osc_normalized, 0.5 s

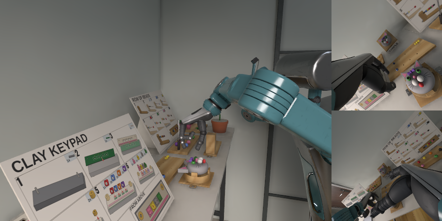R 478 -127 312, 30 95 -11, 86 -32 -39, 96, tips 15 -12 123, 21 106 124, 4 106 125. L 585 119 141, 4 11 -99, -100 -1 -4, 17, tips 16 -24 125, 16 -70 126, 7 -44 74. Camera 451 915 408, 27 -95 -18, -96 -27 0

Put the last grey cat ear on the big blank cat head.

[0.000, 0.000, 0.000, 0.000, 0.000, 0.000, -1.00, 0.000, 0.000, 0.000, 0.000, 0.000, 0.000, 0.000, 0.000, 0.000, -0.066, 0.199, 0.134, 0.071, 0.020, -0.553, 0.64, 0.000, 0.000, 0.000, 0.000, 0.000, 0.000, 0.000, 0.000, 0.000]
